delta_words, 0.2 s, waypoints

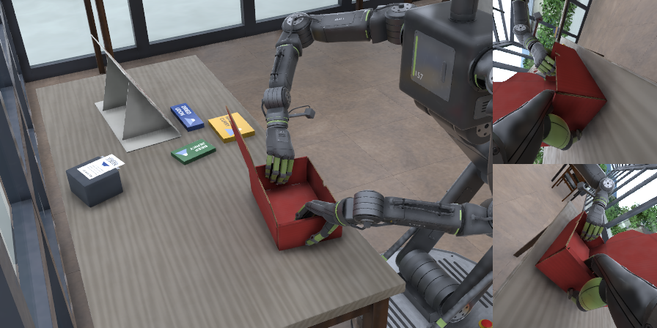R 29 935 1387, -25 96 -16, 25 -9 -96, 10, tips 16 40 122, 21 65 124, 5 65 124, -13 65 121, -28 66 109. L 92 958 1148, -54 84 -3, 28 15 -95, 6, tips 10 -32 124, 20 -54 123, 3 -53 125, -12 -60 121, -28 -57 109. Base. Camera 975, -4 54 84, 100 7 0

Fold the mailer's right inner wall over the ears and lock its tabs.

R up 2 tipnear 1 close 10t503527486i500488495m500493498r500497499l500499500 L right 2 down 20 away 4 tipaway 0 close 6t507485496i500500500m500504498r500499500l501502499 B500500500
